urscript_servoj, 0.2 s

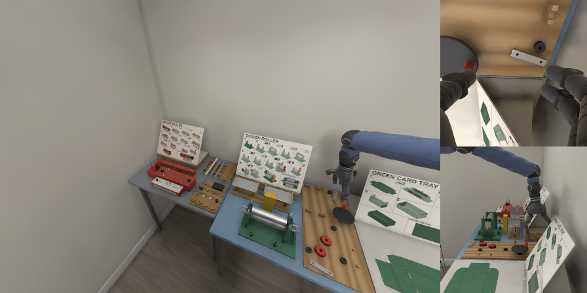R joints 96 30 -118 71 -72 -4 128, 959 -372 130, 13 -25 -96, 99 8 11, 94, tips 0 -64 177, 15 53 178, -15 51 178. Torso joints 794. Base. Camera 140 31 828, 75 35 -56, 42 -91 -1
servoj([1.6723, 0.5314, -2.0636, 1.2437, -1.2482, -0.0665, 2.2347])
rq_move(97)
set_thumb([0.000, -0.064, 0.177])
set_index([0.015, 0.053, 0.178])
set_middle([-0.015, 0.051, 0.178])
set_torso([0.794])
set_base([0.000, 0.000, 0.0000])

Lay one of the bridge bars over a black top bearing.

servoj([1.6813, 0.5422, -2.0748, 1.2570, -1.2126, -0.0573, 2.0785])
rq_move(129)
set_thumb([0.000, -0.055, 0.177])
set_index([0.015, 0.041, 0.170])
set_middle([-0.015, 0.039, 0.167])
